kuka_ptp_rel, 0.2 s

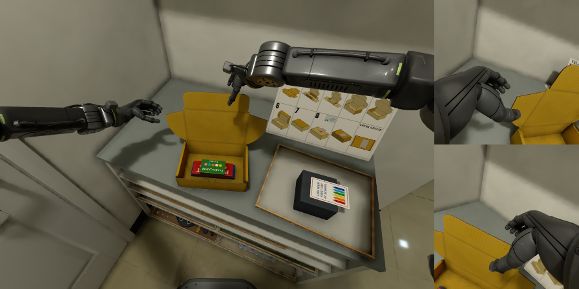R joints 99 33 -102 98 56 -52 92, 614 -37 1066, 11 37 -92, 99 -8 9, 67, tips 12 -1 104, 18 79 106, 3 79 105, -10 79 102, -23 80 90. L joints 97 47 -136 78 49 24 116, 627 205 963, 5 -86 -50, -100 -6 0, 43, tips 13 -11 105, 18 -68 105, 3 -67 105, -10 -67 102, -23 -70 92. Torso joints 755. Base. Camera 131 1 1420, 63 0 -78, 0 -100 0

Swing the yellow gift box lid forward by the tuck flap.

R: PTP_REL {A1 -0.38, A2 -0.07, A3 0.17, A4 -0.25, A5 -0.28, A6 0.08, A7 -0.09}
L: PTP_REL {A1 0.07, A2 0.21, A3 0.07, A4 0.29, A5 0.01, A6 -0.12, A7 -0.18}
L: GRIP(43.2)
